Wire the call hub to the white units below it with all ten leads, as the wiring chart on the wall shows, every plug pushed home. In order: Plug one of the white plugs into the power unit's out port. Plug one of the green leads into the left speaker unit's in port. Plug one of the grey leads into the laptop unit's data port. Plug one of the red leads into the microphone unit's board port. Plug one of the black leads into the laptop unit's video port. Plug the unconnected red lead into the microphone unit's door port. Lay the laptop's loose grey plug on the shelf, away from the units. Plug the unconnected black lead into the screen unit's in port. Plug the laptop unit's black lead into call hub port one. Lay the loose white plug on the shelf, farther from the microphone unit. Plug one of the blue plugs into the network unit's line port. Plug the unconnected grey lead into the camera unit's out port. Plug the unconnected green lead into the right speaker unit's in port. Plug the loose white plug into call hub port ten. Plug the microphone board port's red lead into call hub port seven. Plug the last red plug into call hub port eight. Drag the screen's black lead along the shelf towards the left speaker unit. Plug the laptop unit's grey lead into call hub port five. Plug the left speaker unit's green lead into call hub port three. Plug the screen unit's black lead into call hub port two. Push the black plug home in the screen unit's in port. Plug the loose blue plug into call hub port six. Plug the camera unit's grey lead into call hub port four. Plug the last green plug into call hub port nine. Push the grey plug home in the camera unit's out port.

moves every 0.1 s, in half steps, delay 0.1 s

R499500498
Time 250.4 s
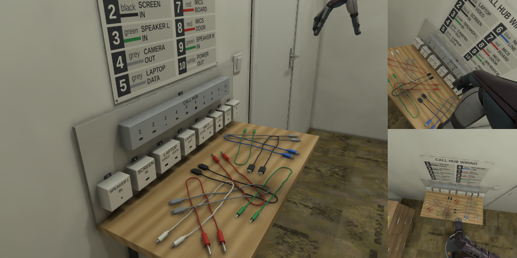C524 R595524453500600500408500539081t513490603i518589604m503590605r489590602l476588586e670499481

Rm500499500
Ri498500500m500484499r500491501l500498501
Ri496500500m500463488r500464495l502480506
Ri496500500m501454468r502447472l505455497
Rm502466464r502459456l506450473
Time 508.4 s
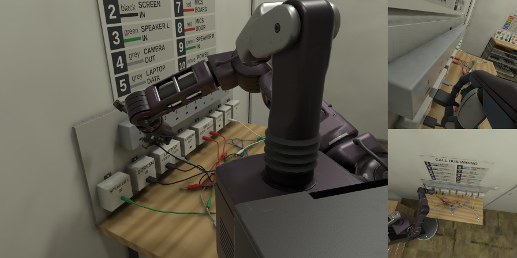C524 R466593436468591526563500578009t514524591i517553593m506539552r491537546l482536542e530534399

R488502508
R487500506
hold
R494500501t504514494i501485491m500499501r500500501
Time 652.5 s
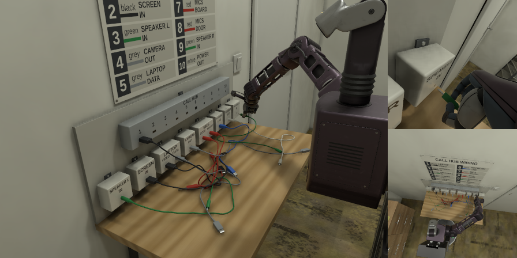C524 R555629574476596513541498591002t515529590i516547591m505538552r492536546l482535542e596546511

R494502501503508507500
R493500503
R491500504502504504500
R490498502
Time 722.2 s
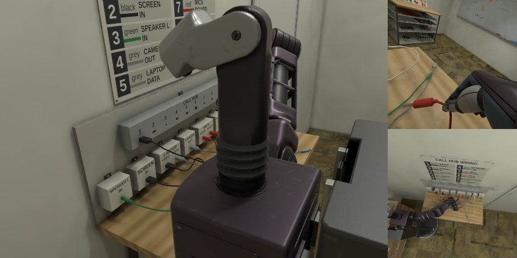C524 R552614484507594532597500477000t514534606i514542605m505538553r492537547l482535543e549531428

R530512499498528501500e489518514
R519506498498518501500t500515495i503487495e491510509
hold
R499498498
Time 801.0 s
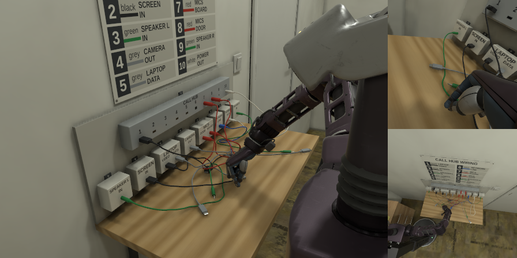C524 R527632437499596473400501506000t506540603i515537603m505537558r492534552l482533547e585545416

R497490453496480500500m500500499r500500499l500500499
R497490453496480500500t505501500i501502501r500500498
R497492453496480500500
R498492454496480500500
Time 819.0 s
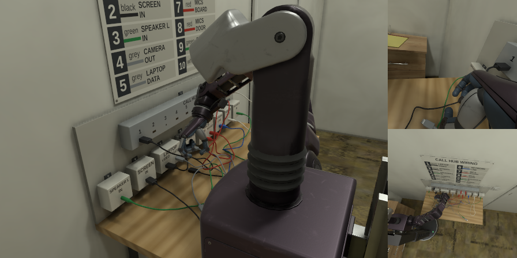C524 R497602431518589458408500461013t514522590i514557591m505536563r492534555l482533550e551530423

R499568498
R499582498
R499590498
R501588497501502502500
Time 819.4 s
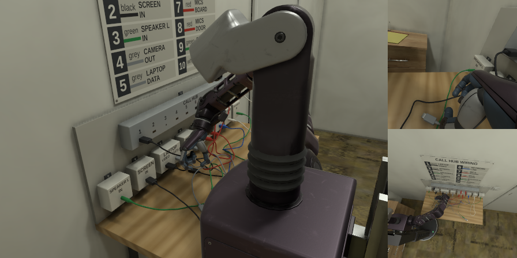C524 R497614431518589458408500461013t514522590i514557591m505536563r492534555l482533550e549537427

R499574498
R501558497
R499532498
hold
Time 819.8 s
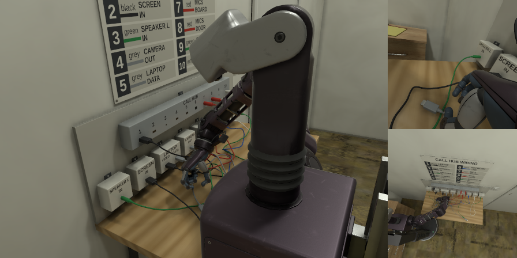C524 R497630431517589458408500461013t514522590i514557591m505536563r492534555l482533550e547546432

hold
R501498497
hold
R501506493t500499500i500501500
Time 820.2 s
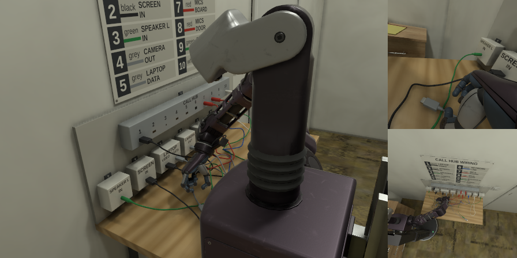C524 R497632431517589458408500462013t514522590i514557591m505536563r492534555l482533550e547547433

R502516481502500499500
R504528471
R507534468
R506534471
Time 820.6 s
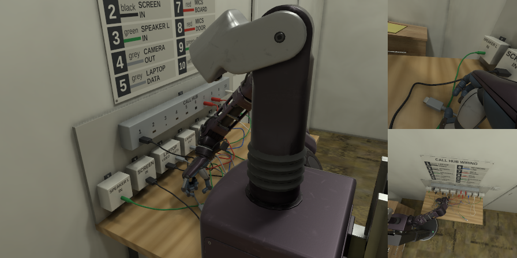C524 R497635428517589458408500462014t514521590i514558591m505536563r492534555l482533550e547548433

R504528480
R501524488
R499520494
R500514496
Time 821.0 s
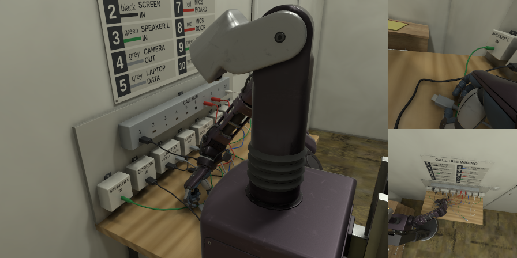C524 R498641424517589458408500462014t514521590i514558591m505536563r492534555l482533550e547552434

R501506497
hold
hold
R499500498
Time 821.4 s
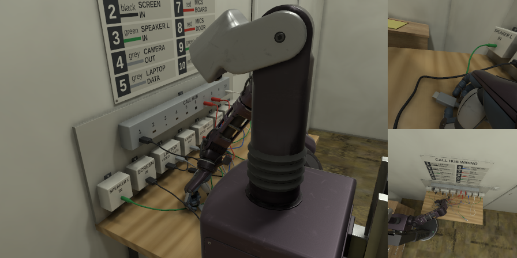C524 R498643424517589458408500462014t514521590i514558591m505536563r492534555l482533550e547553435

Rt500502500i500498500
Rt500505500i500496500
Ri500496500
Ri500496500
Ri501496500
Rt500502500i501495500
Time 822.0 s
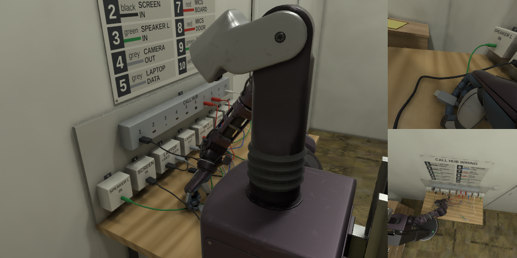C524 R498643424517589458408500462008t515525590i515554591m505536562r492534555l482533550e547553435

Rt500499500i500499500
Rt501510496i502490495m500500498r500500499l500500499
Rt502519490i504482489m500500497r500500497l501500498
Rt502518491i503483490
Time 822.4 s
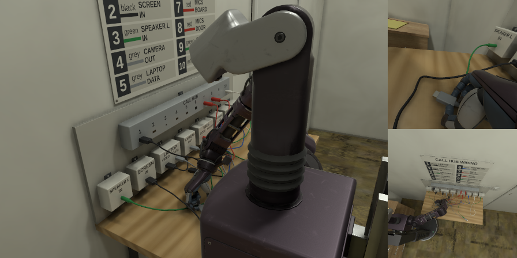C524 R498643424517589458408500462005t515526590i516551591m505536561r492534555l482533549e547553435

Rt501513494i502487493m500500497r500500498l501501498
R499486498t501511495i502489494r500500498l501500498
R499468498m500500497r500500498l500500498
R499444498i502488494r500500498l500500498
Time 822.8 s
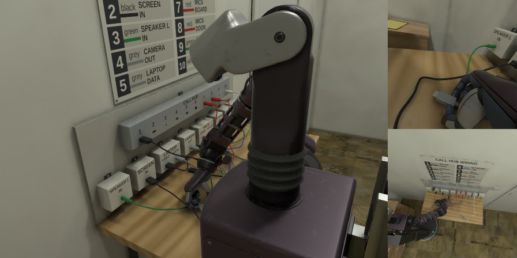C524 R498641424517589458408500462005t515526590i515551592m505536558r492534552l483533547e547552434

R501422497t501512494m500500497r500500498l500500498
R499408498t501513493i502487492r500500498
R499400498t502516492i500485491m500500498r500501498l500501498
R499402498t502518490i500483488m500501498
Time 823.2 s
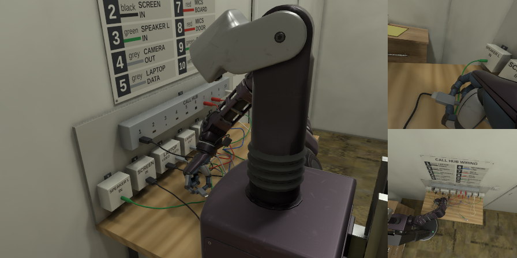C524 R498626424517589459408500462005t515527590i518551592m505536555r492533549l482533545e550542430

R499406498t503520488i502480486
R499420498t503522486i504478484m500501499r499501499l500501499
R498438496t503524484i505477482
R499462498i505478483
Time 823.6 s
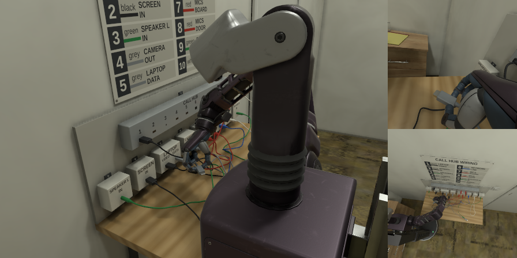C524 R498609424517590459408500462005t515526591i515551592m505537553r492535548l482534543e553531422

R499484498t502519488i504481487m500500499r500501499
Rt501514492i503485491m500501498l500501499
Rt500511494i502488493m500501499r500501499
hold
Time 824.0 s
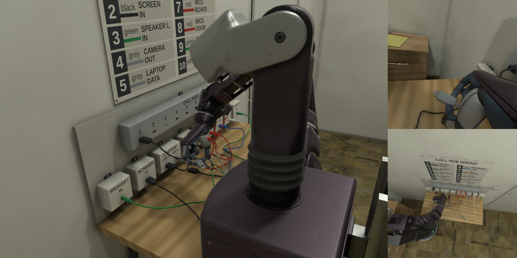C524 R498605424517589458408500462006t515526591i515551592m505538551r492536547l482535542e553528420

Rm500500501
hold
hold
hold
hold
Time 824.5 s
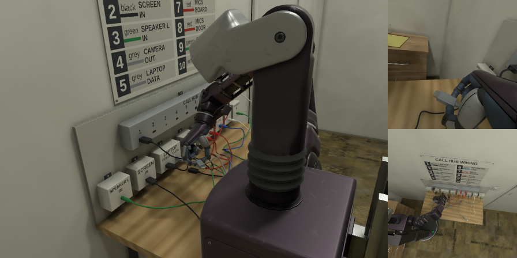C524 R498605424517589458408500462006t514526590i515551592m505538552r491536546l482536542e553528420

hold
R502502504504494500500
R504504509510486502500
R509508514516478506500t499511494l500499501
R510510517520472508500
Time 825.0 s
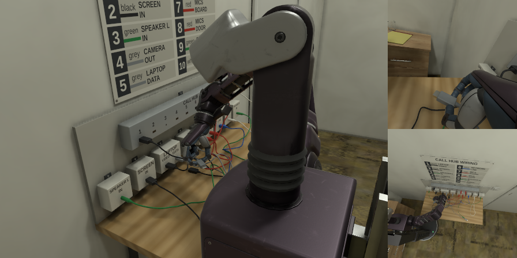C524 R499605425519591463410501456006t514526590i515551592m505538552r491536546l482536542e553528421

R515510522522468509500
R515510522524468509500
R513512523525468510500
R511512523524468509500
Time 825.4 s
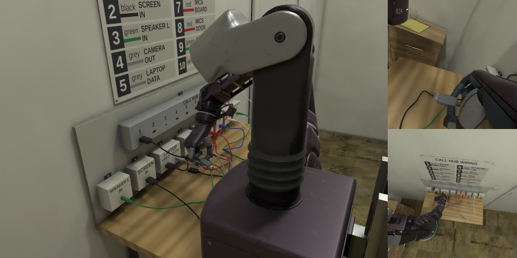C524 R502608431519597482421504438006t512526590i515551592m505538552r491536546l481535543e553529421

R512510525523466507500
R513508527523466507500
R511506528523466507500
R511506528523466507500
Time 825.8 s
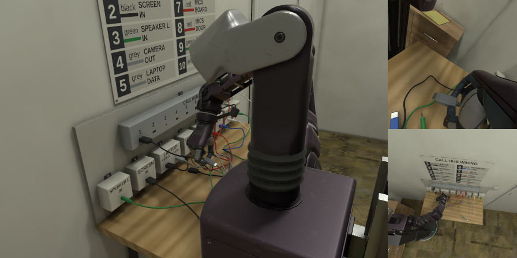C524 R504610437515599502437511423006t512526590i515551592m505538552r491536546l481535543e554530422

R510506526522466505500
R509506524520468506500
R508504521517472503500
R505502515512480503500
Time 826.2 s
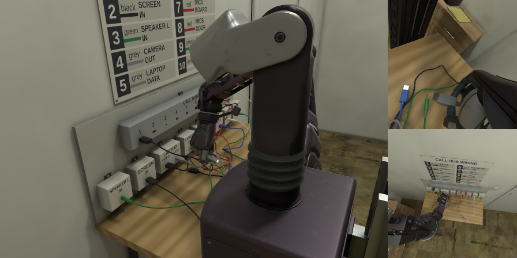C524 R506612443508598519456521413006t512526590i515551592m505538552r491536546l481535543e555531422

R502500508507490501500
R501500502
hold
R499500498500500500500
R499498498
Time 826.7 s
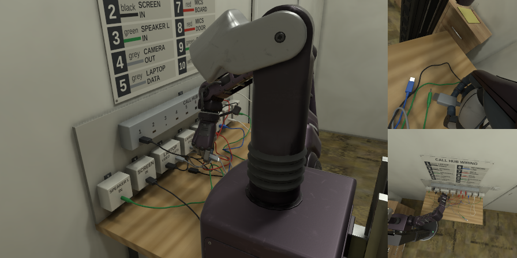C524 R507612445506597524462524411006t512526590i515551592m505538552r491536546l481535543e556531422

B496499503
B485497513
B470494528
B456490541
B446487549
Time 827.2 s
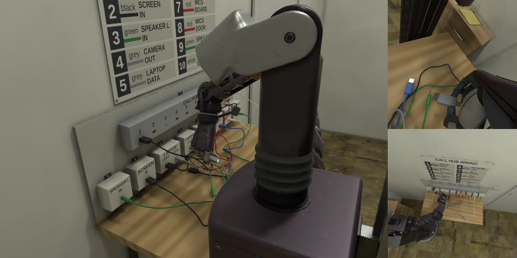C524 R507612443506597524465524409006t512526590i515551592m505538552r491536546l481535543e557531421

B441486554
B442487554
B449488548
B460491538
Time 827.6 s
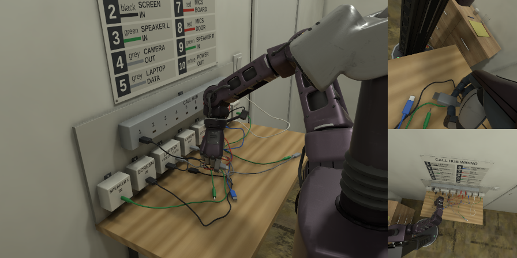C524 R513612430501597524479524405006t512526590i515551592m505538552r491536546l481535543e564531416

B474494524
hold
hold
hold
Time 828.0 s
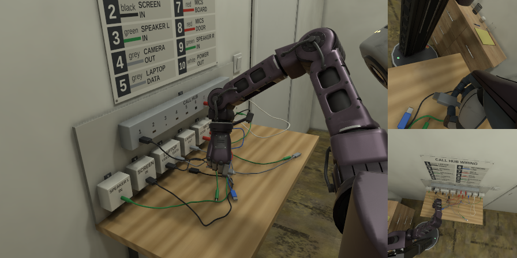C524 R516612424499597524486524404006t512526590i515551592m505538552r491536546l481535543e568531414

hold
hold
hold
hold
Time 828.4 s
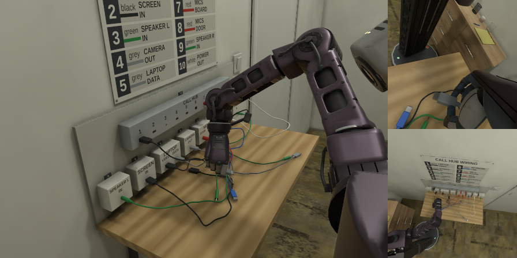C524 R515612424500597524486524404006t512526590i515551592m505538552r491536546l481535543e568531414

Rt501510496i502487493
hold
hold
Rt502511495i499490493
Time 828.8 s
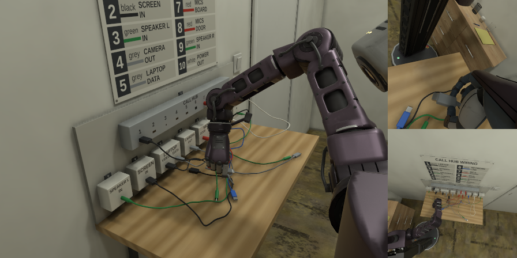C524 R515612424500597524486524404006t511526590i518550592m505538552r491536546l481535543e568531414

hold
hold
Ri502489494
hold
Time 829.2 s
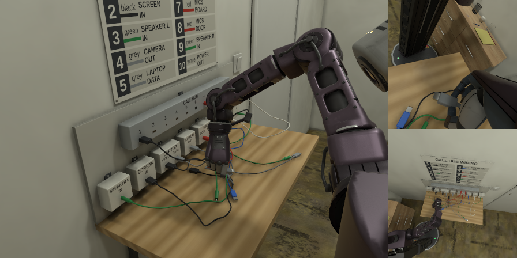C524 R515612424500597524486524404006t510526590i515550591m505538552r491536546l481535543e568531414

B498501505
B493503518
B486505536
B480507552
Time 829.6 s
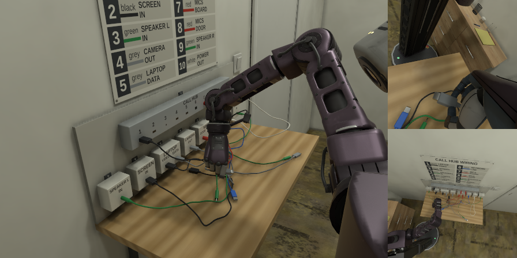C524 R513612423499597524488524404006t510526590i515550591m505538552r491536546l481535543e566531413

B476508562
B476509563
Rt503513494i503488493 B478508557
Rt502512494i502489493 B484506542
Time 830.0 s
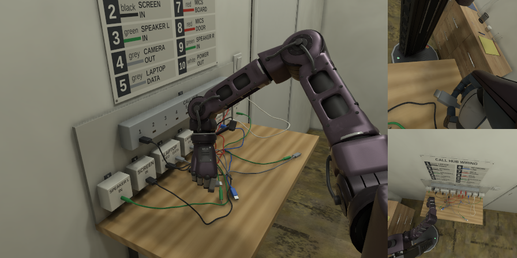C524 R503612406495597524503524403006t511526590i515550591m505538552r491536546l481535543e557531406

Ri502489494 B491503524
Rt501515493i503487493
Rt501517491i503485491
Rt502519489i504483489
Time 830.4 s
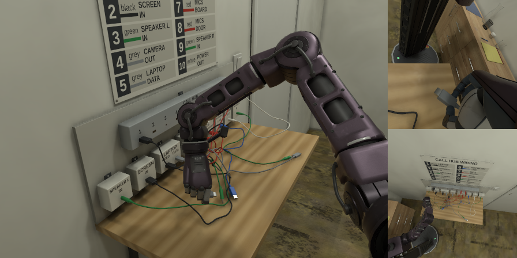C524 R499612397493597524511524404006t513526590i515549591m505538552r491536546l481535543e553531401

Rt502521487i504482487
Rt503523485i504480485
Rt503524485
hold
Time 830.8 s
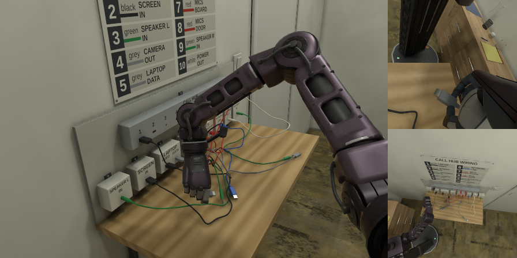C524 R499612398493597523511524404005t512526590i516549591m505538552r491536546l481535543e553531401

hold
hold
B498497506
B492489520
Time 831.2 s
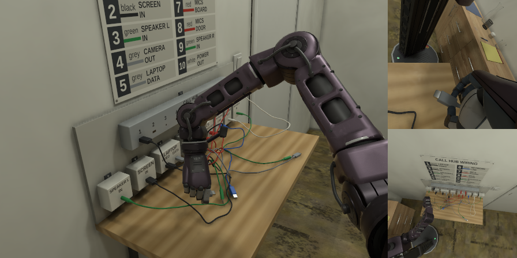C524 R499612398493597523511524404005t511527590i516549591m505538552r491536546l481535543e553531401

B485479538
B479470555
B476465564
B476465565
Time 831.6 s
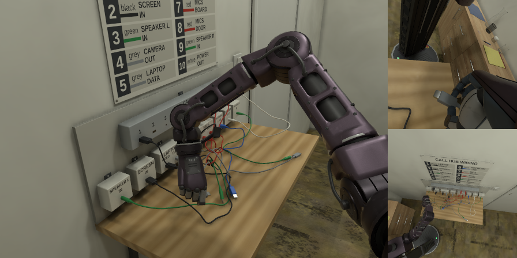C524 R495612396491597523520524405005t511527590i516549591m505538552r491536546l481535543e549531405

B479469556
B484476543
Rt506523484 B491487525
Rt505521486i503482488
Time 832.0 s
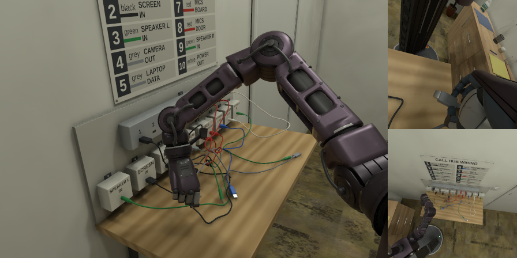C524 R490612394488597521535524409005t511527590i516549591m505538552r491536546l481535543e541531411

Rt505522485i503481487
Rt505523484i504480486
hold
hold
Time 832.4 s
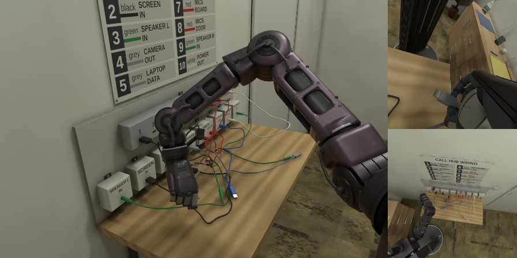C524 R489612392487597521536524410005t511527590i516549591m505538552r491536546l481535543e540531411

hold
Rt504519488i503483490
Rt503515491i502487493m500500499r500501499l500501499
Rt502511493i501490495
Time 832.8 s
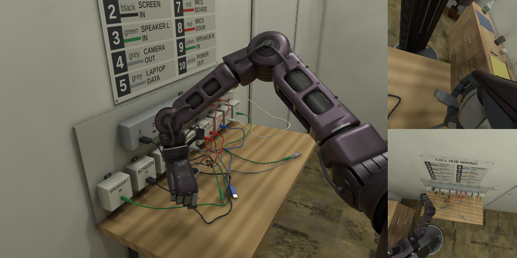C524 R489612393487597521536524410005t511527590i515549591m505538552r491536546l481535543e540531411

Ri500491495
Ri501490495m500500501r500500501l501500501
hold
hold
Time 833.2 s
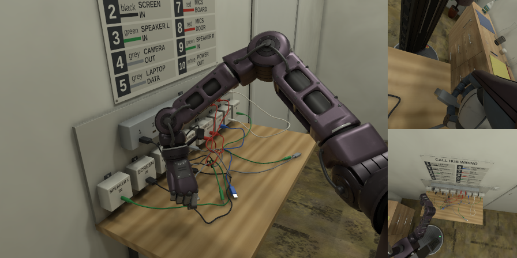C524 R489612393487597521536524410005t512527590i515551592m505538552r492537546l481536542e540531411

R502508495501500493500
R502518495500498487500
R503530492500496478500
R504538489500496471500
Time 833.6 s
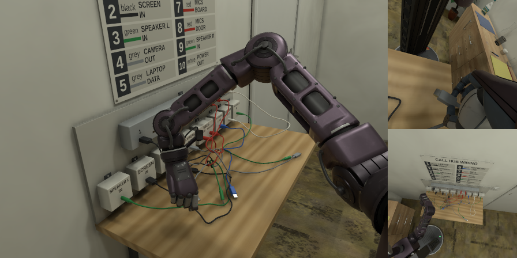C524 R490613393490597521537523410006t512527590i516551592m505538552r492537547l482536543e538532410

R503544488501496464500
R503548488501496464500
R503548488501496464500
R504548489499496465500
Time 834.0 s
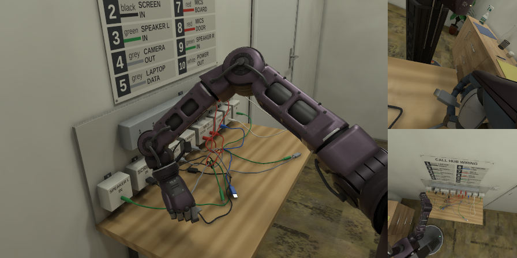C524 R491622391514597521544513411006t512527590i516551592m505538552r492537547l482536543e525539406

R504552489500496467500
R504556489500496471500e432550441
R505550491500498482500t501513494i502488493e447536445
R502540495501498493500t501515492i502485491
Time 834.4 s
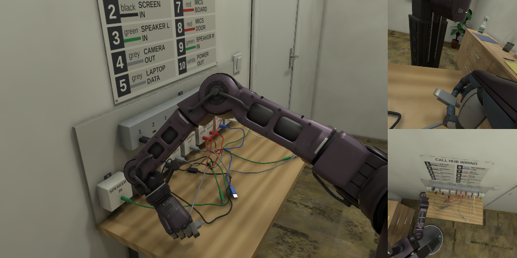C524 R492633389535591521548501413006t513526590i516551592m505538552r492537547l482536543e512550397

R503530496t502517490i501484490
R502524499t503520489i500484490
R501520497t504522486i502481487
R501518497t504524484i503479485
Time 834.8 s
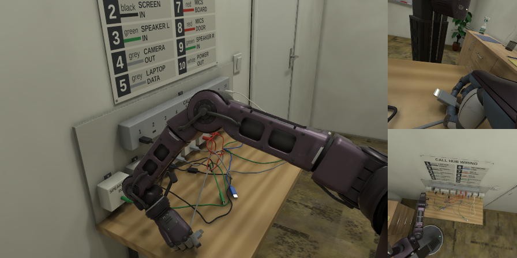C524 R493640389539590522549500413005t512526590i516550591m505538552r492537547l482536543e507555393

R501512497t506525484i505478484
hold
hold
hold
